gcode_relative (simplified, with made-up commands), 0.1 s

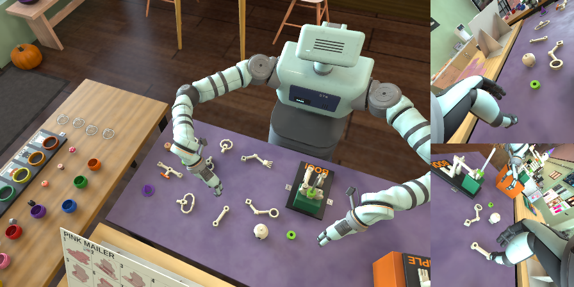R 617 -219 154, 0 -1 -100, 34 94 0, 21, tips 13 22 105, 18 56 106, 4 56 106. L 618 182 126, -5 -6 -100, -81 58 1, 44, tips 13 -11 105, 17 -67 106, 3 -68 105. Base. Camera 1005 32 1098, -49 -28 -82, -41 91 -7

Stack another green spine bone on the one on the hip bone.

T1 G91 G1 X0.0 Y-0.3 Z-0.1 A0.0 B0.0 C0.0 S21.4
T2 G91 G1 X-0.2 Y-16.1 Z-12.8 A-2.5 B1.4 C-0.2 S44.6
